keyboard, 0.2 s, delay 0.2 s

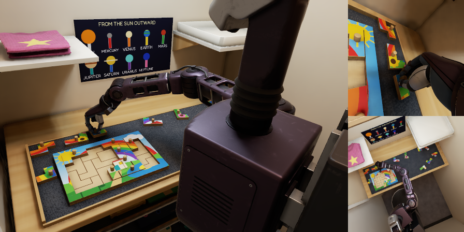R -259 531 791, 0 100 0, -98 0 20, 6, tips 13 29 104, 20 47 105, 6 48 105, -8 35 52, -18 34 47. Base. Camera 572, 3 49 87, 100 -7 0

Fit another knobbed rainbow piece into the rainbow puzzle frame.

> d27 r7 s16 q10 x6
